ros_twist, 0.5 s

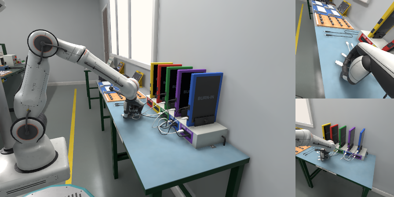R 563 126 -3, -16 20 -97, 76 65 0, 0, tips 25 55 154, 27 74 156, 9 62 94, -14 58 85, -30 58 76. Base. Camera 187 -812 452, 47 83 -30, 88 -48 2

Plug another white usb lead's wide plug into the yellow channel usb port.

twist: {linear: {x: 0.003, y: -0.001, z: 0.035}, angular: {x: -0.04, y: 0.01, z: -0.22}}
gripper: {position: 0.000}
thumb: {thumb_x: 0.000, thumb_y: -0.004, thumb_z: 0.001}
index: {index_x: 0.000, index_y: 0.002, index_z: 0.002}
middle: {middle_x: 0.000, middle_y: 0.003, middle_z: -0.006}
ring: {ring_x: 0.000, ring_y: 0.005, ring_z: -0.007}
little: {little_x: -0.001, little_y: 0.003, little_z: -0.004}
cmd_vel: {linear: {x: 0.000, y: 0.000}, angular: {z: 0.000}}
